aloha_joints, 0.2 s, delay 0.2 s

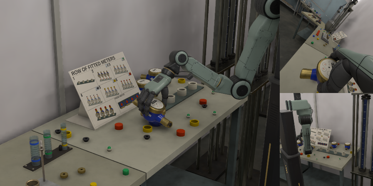R joints -70 12 113 17 -84 -24, 198 546 136, 3 13 -99, -13 98 12, 75, tips 20 10 148, 27 103 150, 5 106 150, -16 99 146. Torso joints 701. Base. Camera -1325 1572 941, 79 -49 -37, -53 -85 0
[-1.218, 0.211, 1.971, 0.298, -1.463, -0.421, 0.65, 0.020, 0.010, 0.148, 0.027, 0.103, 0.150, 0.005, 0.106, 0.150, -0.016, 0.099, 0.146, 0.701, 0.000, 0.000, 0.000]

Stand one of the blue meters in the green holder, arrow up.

[-1.045, 0.081, 2.203, 0.341, -1.511, -0.624, 0.52, 0.022, 0.050, 0.141, 0.027, 0.079, 0.147, 0.005, 0.092, 0.148, -0.016, 0.094, 0.145, 0.701, 0.000, 0.000, 0.000]
